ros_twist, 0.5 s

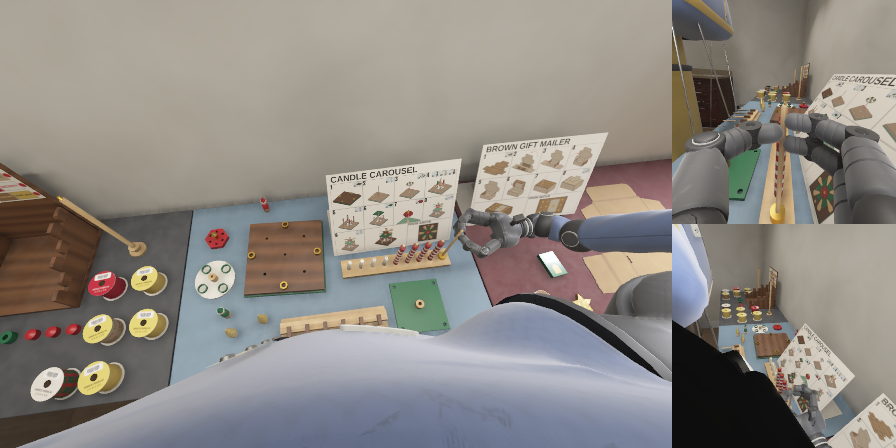R 445 -417 187, 0 100 -1, 100 0 0, 1, tips 0 -13 158, 15 10 160, -15 10 160. Base. Camera 119 -19 931, 48 -6 -88, -12 -99 -1

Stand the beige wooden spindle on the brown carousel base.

twist: {linear: {x: 0.001, y: 0.001, z: 0.035}, angular: {x: 0.00, y: 0.00, z: 0.00}}
gripper: {position: 0.000}
thumb: {thumb_x: 0.000, thumb_y: 0.000, thumb_z: 0.000}
index: {index_x: 0.000, index_y: 0.000, index_z: 0.000}
middle: {middle_x: 0.000, middle_y: 0.000, middle_z: 0.000}
cmd_vel: {linear: {x: 0.000, y: 0.000}, angular: {z: 0.000}}
